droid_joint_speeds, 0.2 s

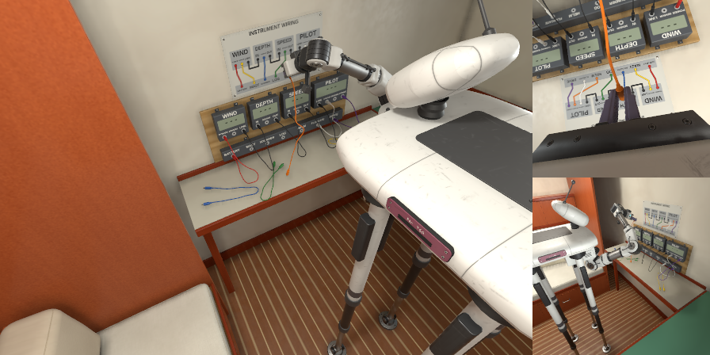R joints 48 110 -41 113 74 -103 62, 707 68 1281, 84 1 -54, -1 100 0, 12. Torso joints 569. Base. Camera -185 524 1705, 69 -24 -68, -42 -90 -11

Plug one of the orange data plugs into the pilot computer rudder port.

[0.00, 0.00, 0.00, 0.00, 0.00, 0.00, 0.00, 1.00, 0.000, 0.000, 0.000, 0.00]
